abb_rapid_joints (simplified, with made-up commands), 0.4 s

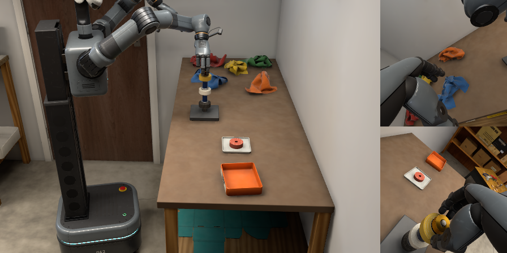R joints 127 43 -116 88 117 -104 153, 582 -164 234, 1 0 -100, -20 -98 0, 41, tips 17 18 124, 26 76 125, 6 75 124, -13 40 66. L joints 92 78 -45 112 -92 97 -125, 461 131 352, 0 0 -100, -100 0 0, 96, tips 17 13 122, 29 -106 123, 6 -107 125, -13 -40 67. Torso joints 611. Camera 188 -1934 934, 16 86 -48, 98 -18 0
T_ROB_R: MoveAbsJ [127.2,43.4,-116.0,88.5,117.0,-103.7,152.8], v10, fine, tool0;
T_ROB_R: g_MoveTo 41.2;
T_ROB_R: Set_thumb [17.2,17.7,123.5];
T_ROB_R: Set_index [26.1,75.7,125.0];
T_ROB_R: Set_middle [5.6,75.2,124.3];
T_ROB_R: Set_ring [-13.1,40.5,66.3];
T_ROB_L: MoveAbsJ [91.5,78.5,-45.1,111.9,-91.6,97.3,-125.2], v10, fine, tool0;
T_ROB_L: g_MoveTo 96.0;
T_ROB_L: Set_thumb [16.8,12.9,121.9];
T_ROB_L: Set_index [29.1,-106.0,123.5];
T_ROB_L: Set_middle [5.6,-106.9,124.6];
T_ROB_L: Set_ring [-13.1,-40.0,66.6];
Set_torso [610.7];

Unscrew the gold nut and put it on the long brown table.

T_ROB_R: MoveAbsJ [127.2,43.5,-116.0,88.6,116.9,-103.8,152.7], v10, fine, tool0;
T_ROB_R: g_MoveTo 34.7;
T_ROB_R: Set_thumb [17.2,22.7,123.5];
T_ROB_R: Set_index [25.1,69.7,124.0];
T_ROB_R: Set_middle [5.6,71.2,124.3];
T_ROB_R: Set_ring [-13.3,40.7,66.1];
T_ROB_L: MoveAbsJ [91.6,78.4,-45.1,111.9,-91.6,97.4,-125.1], v10, fine, tool0;
T_ROB_L: Set_thumb [16.8,12.6,122.0];
T_ROB_L: Set_ring [-12.9,-40.1,67.2];
